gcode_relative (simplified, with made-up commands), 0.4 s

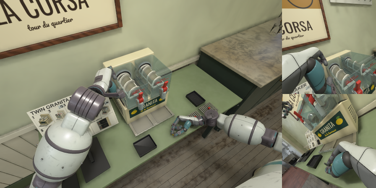R 502 -288 29, -24 91 -34, 97 24 -5, 0, tips 22 47 153, 25 70 155, 9 54 86. L 714 -45 406, 28 -46 -85, -89 20 -40, 28, tips 24 -24 133, 25 -92 135, 8 -54 92. Base. Camera 255 80 869, 58 -31 -75, -50 -86 -2

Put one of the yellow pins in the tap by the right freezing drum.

T1 G91 G1 X-0.3 Y-0.1 Z18.4
T2 G91 G1 X0.0 Y0.0 Z0.0 A0.0 B0.0 C0.0 S28.7
